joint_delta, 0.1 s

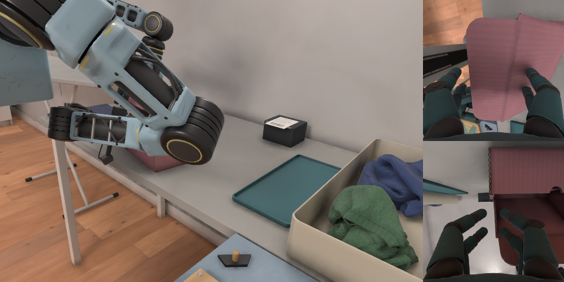R joints 45 28 -112 128 -37 -115 13, 361 -76 120, 95 -11 -29, 12 99 1, 21, tips 19 -18 131, 19 18 131, -19 19 131, -19 -19 131. L joints 100 17 -108 91 115 -83 -118, 396 26 169, -29 3 -96, 95 -11 -29, 106, tips 18 61 131, 19 -61 131, -19 -61 131, -19 62 131. Torso joints 707. Base. Camera -97 -676 404, 70 60 -38, 67 -74 5

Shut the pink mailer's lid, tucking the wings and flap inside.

R456600506542423551492529t500481500i500519500m500518500r500481500 L499499500497502498499499t500498501i500500500r500500500 B500500500
